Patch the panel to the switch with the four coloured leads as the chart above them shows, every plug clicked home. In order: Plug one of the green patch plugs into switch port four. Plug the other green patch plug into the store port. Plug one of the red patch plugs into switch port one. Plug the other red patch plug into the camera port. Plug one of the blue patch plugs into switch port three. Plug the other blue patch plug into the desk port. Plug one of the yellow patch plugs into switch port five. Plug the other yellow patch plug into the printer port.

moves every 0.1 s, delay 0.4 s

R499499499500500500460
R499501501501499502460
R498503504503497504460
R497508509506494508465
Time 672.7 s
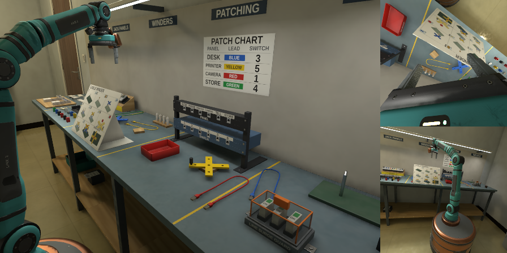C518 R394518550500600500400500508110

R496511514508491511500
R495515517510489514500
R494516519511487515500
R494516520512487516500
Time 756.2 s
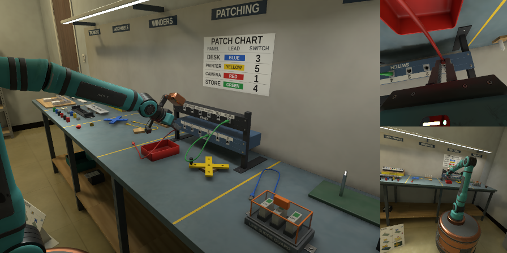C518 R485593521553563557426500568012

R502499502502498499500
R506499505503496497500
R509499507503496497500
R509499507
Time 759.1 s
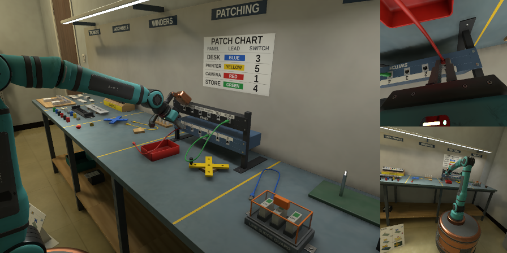C518 R490593525553570547434500575012

R498499499
R495502496502500499500
R491505492503500497500
R489508489505500495500
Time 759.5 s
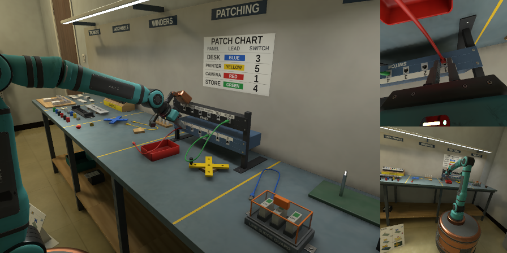C518 R490593526554570547434500575019

R488507489505500494500
R491505492
hold
hold
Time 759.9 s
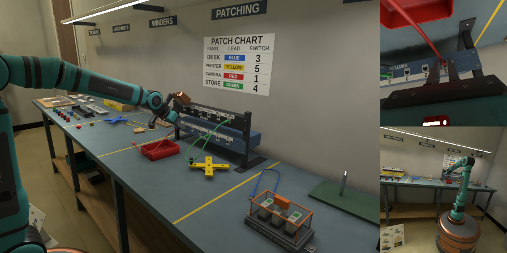C518 R489594524555568549434500575019

R498499498500500500481
hold
hold
hold
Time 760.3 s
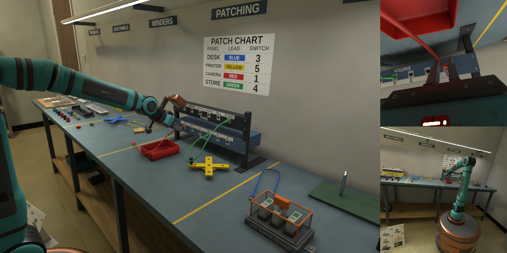C518 R487596523558564551434500575019

R499499499
R502499501
R505499504
R507499506
R508500506
R507499506
R508500507
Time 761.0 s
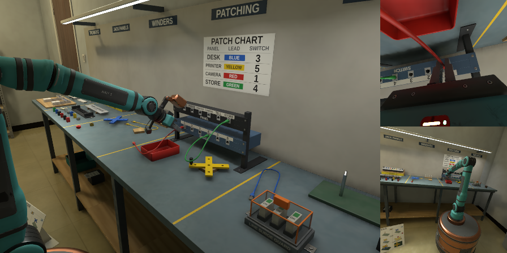C518 R487596523558564551434500575007

hold
R506500505
hold
hold
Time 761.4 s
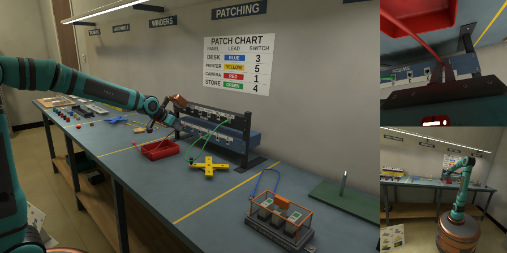C518 R488596524557565550434500575007

R504499503
R501499501
R499499499
R498499498
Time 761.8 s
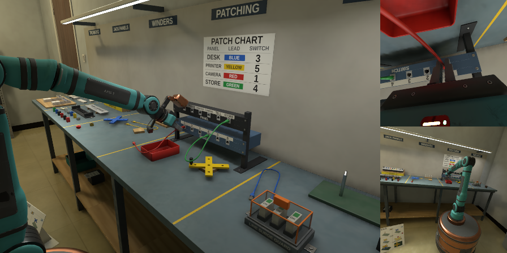C518 R488596524557565550434500575007

R498498497
hold
hold
R498498498
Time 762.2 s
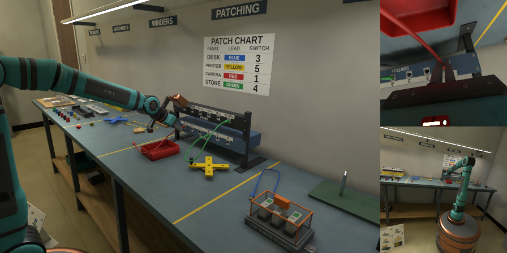C518 R488596524557565550434500575007

hold
hold
R498498498500500500521
hold
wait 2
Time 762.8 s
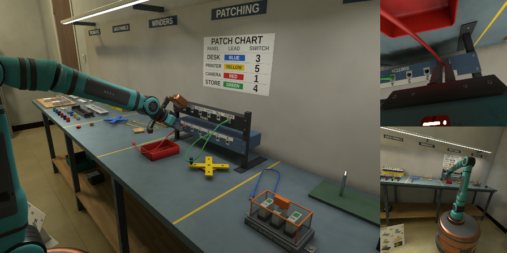C518 R488596524558564551434500575007

R496495496
R490488491
R482475484
R475462478
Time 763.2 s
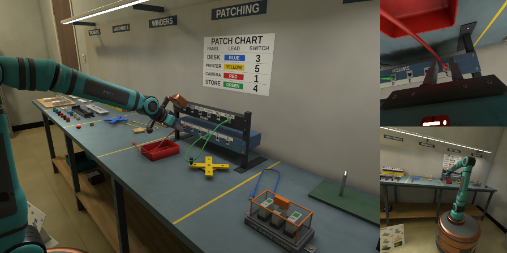C518 R488596523558564551434500575028

R471451475
R469444475500499500500
R466446481499494500500
R463456490499488501500
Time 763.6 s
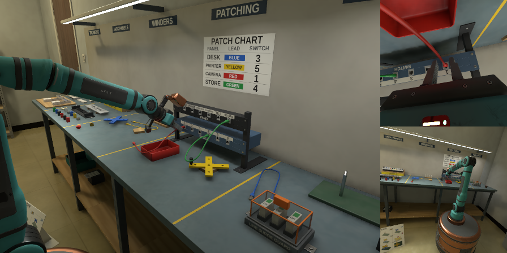C518 R485592521558564551434500575028

R460471499498482501500
R461487507498478502500
R463497511498476502500
R464503513498475502500
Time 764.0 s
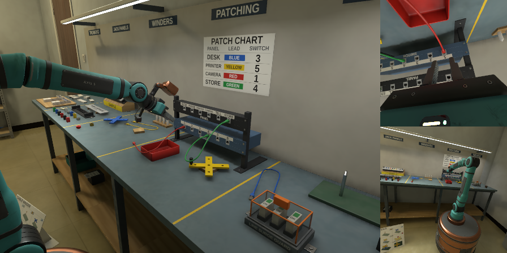C518 R475576514556564552432500573028

R466506514498475502500
R466508513498475501500
R467511512498475501500
R468514511498475501500
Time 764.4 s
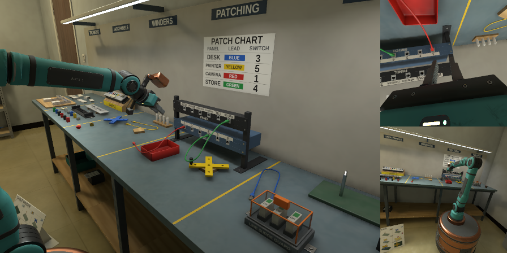C518 R463571516542567561417501556028

R470517510498475501500
R471519510498475501500
R472521509498475501500
R472522508497475501500
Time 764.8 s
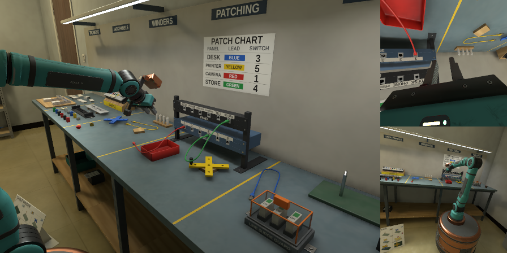C518 R452574520524569569405501532028

R473523508497475500500
R473524508497475500500
R474523507497476500500
R474522506498477501500
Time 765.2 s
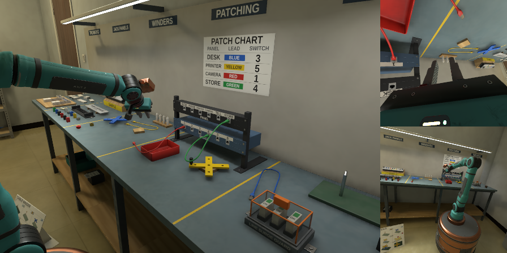C518 R443580523504571571400501505028

R477519505498480501500
R481515504498483501500
R487509502
R493505500499494500500
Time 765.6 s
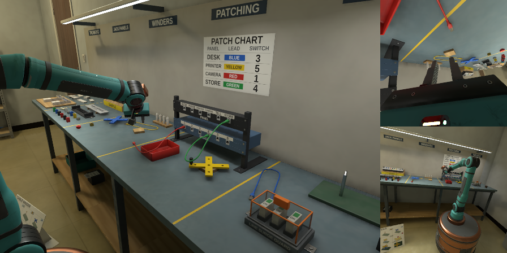C518 R435588526486573567402501479028

hold
hold
hold
hold
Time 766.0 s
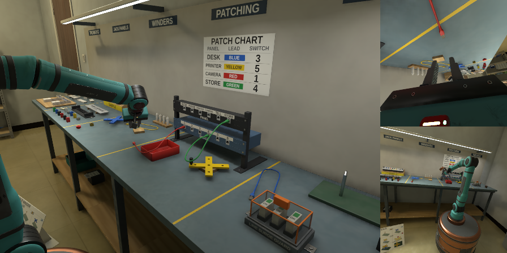C518 R430593528474574562408500462028

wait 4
R498509500501499500493
R498520500502498500500
R497535500504498499500
R497543500505498499500
R496542500504498499500
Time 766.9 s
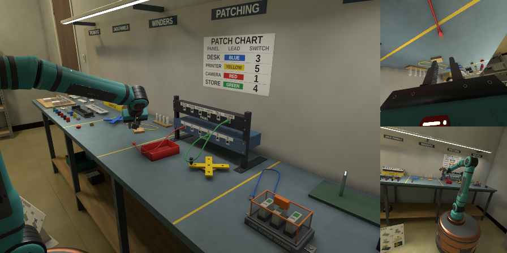C518 R429593527474574562408500461028

R497536500503498499500
R497526499
R498518499
R499513499501500500500
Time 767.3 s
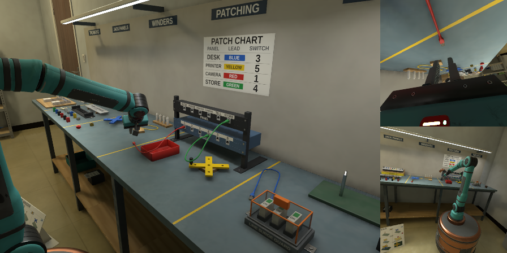C518 R429604528473572564409502459021

R499511499
hold
R499503499
hold
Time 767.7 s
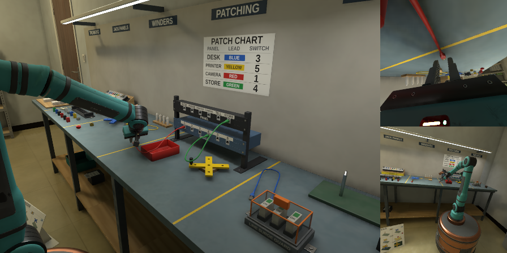C518 R428613528472571565410504457021

R499499499500500500479
hold
hold
hold
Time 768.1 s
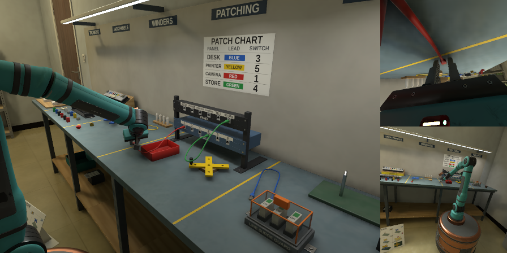C518 R428615528472570565409504458021

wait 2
R500486499
R503473497500501500500
R511457491500506500500
R520448484500511500500
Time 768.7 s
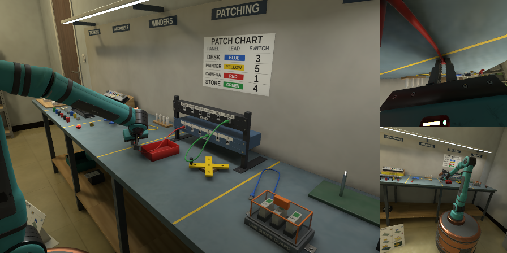C518 R428615528472570565409503458012

R531449476500518500500
R539456469500522500500
R545463465500525500500
R547467464500526501500
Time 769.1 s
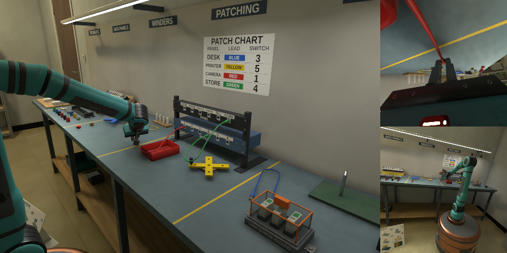C518 R431605526475571566408503462012

R548468463500527501500
R548469463500527501500
R548469462500527500500
R548469461500527500500
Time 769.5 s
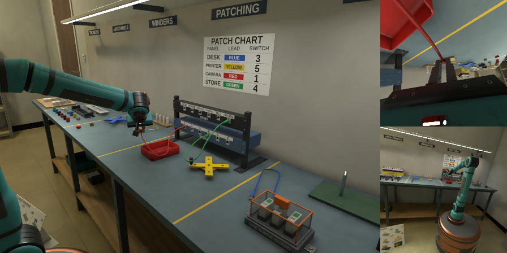C518 R444592516491570571401502486012

R549469461500527500500
R551469462500527500500
R555470463501527499500
R561472464502526499500
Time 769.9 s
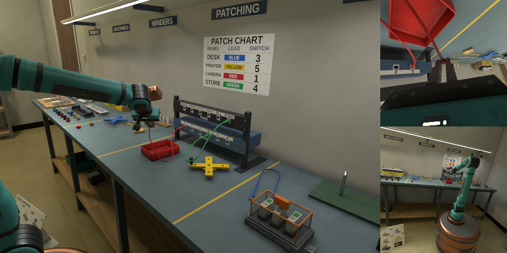C518 R459583504511570570401501515012

R567474467503525498500
R570477471504523497500
R569481477504521497500
R565486484504518497500
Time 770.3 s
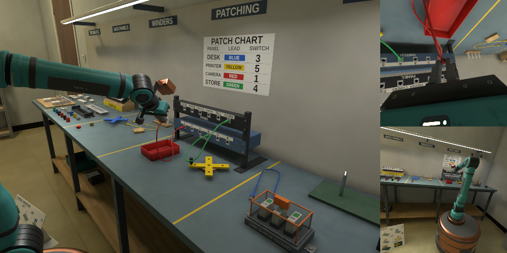C518 R476574493530570565409500542012

R556494495502513497500
R546501506501509498500
R535505514
R526507516
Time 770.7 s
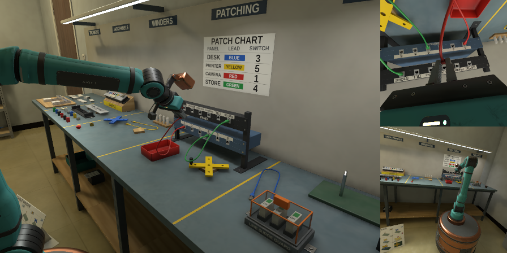C518 R498567485546566559421499562012

R516505512
R508503506501500499500
hold
hold
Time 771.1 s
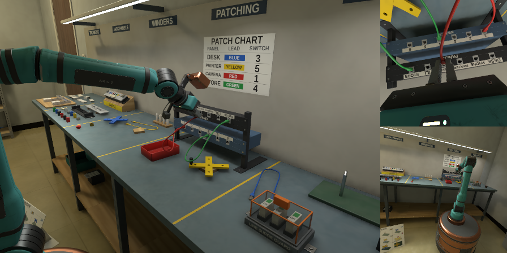C518 R511568488551565556427500568012

hold
hold
R502498502501497499500
R506498505503496497500
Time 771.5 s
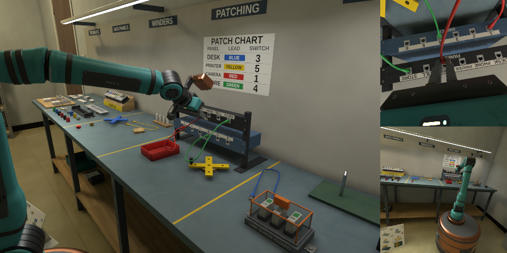C518 R513570490552565556427500568012

R508498506503496497500
R508499506
R506498505
R505498505
R503499503
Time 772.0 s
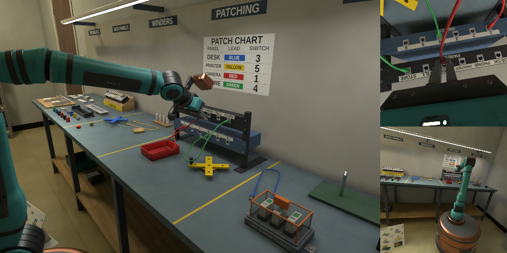C518 R514570491551563558425500566012

R502500500
R502501499
R503502499
R503503499
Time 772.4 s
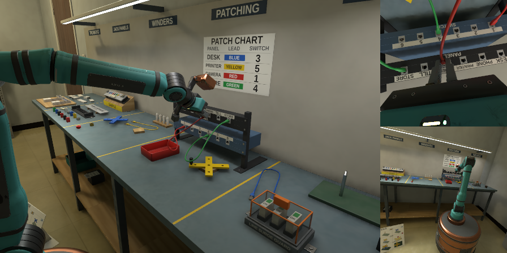C518 R516570492551562560424500565012

hold
R500499500497504503500
R499497501494508506500
R499495503491511508500
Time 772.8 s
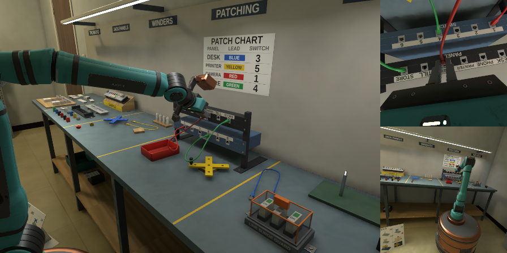C518 R517570492551562560424500565012

R499494503492512508500
R499494502494509506500
R499495501497506503500
hold
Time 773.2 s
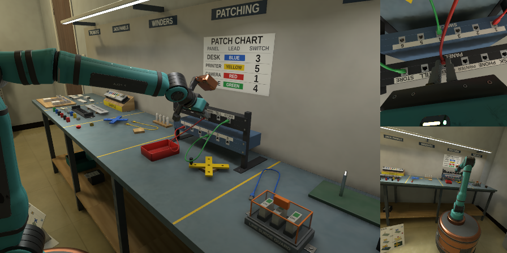C518 R517570493551566555427500568012

hold
hold
hold
R502497501
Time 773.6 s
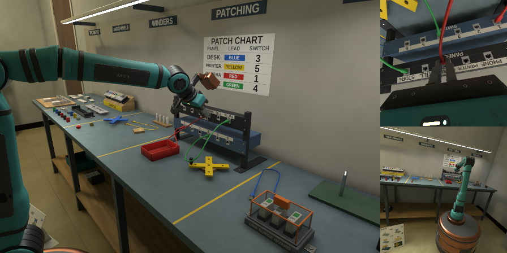C518 R517570494551573545434500575012

R503497503
hold
R501497501501500499510
R499497500501500499507
hold
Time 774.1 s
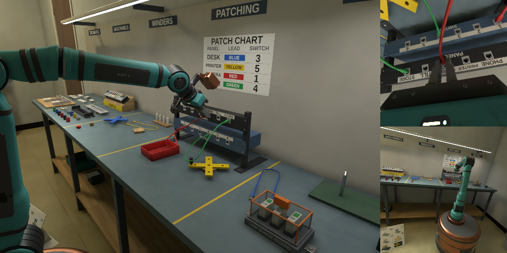C518 R518570494551573545434500575012

R499498499
R498498498
R495501495502500497500
R491505492504500495500
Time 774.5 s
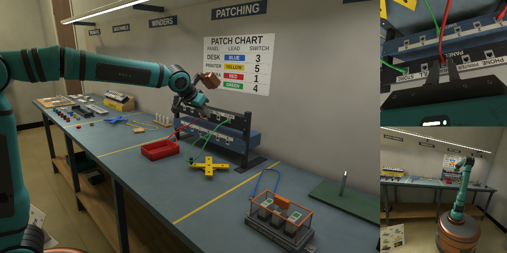C518 R518569494552573545434500575019

R488507489506500493500
R488506489506500493500
R491504491505500495500
hold
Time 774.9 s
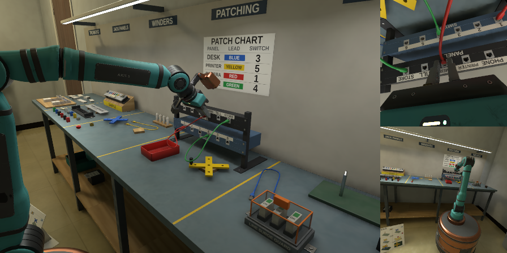C518 R517570494553571547434500575019

hold
R499499499500500499481
hold
hold
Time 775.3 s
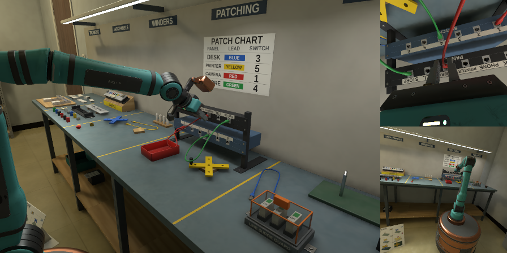C518 R514572491557565551434500575019

hold
hold
R502498502
R505499505
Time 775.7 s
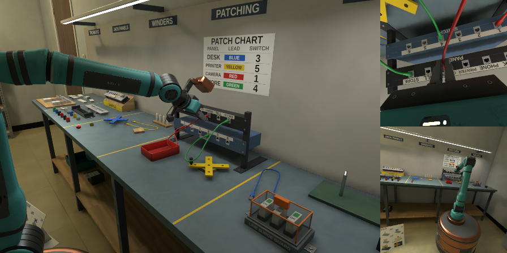C518 R514572491558564550434500575007

R507499506
R508499507
R507500507
R507500506
R508501507
R508501507
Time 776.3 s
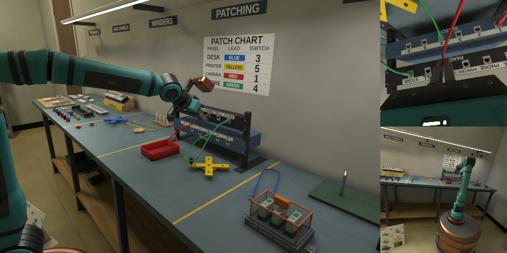C518 R515572492558565550434500575007

hold
hold
R505501504
R501500501
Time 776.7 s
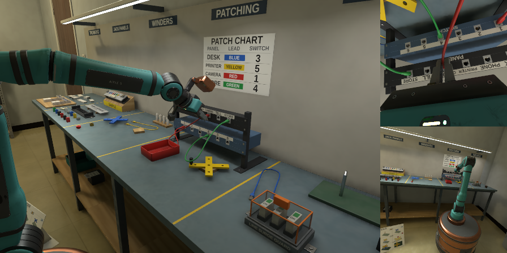C518 R515572492557565550434500575007

R499500499
R498500498
R498500498
hold
hold
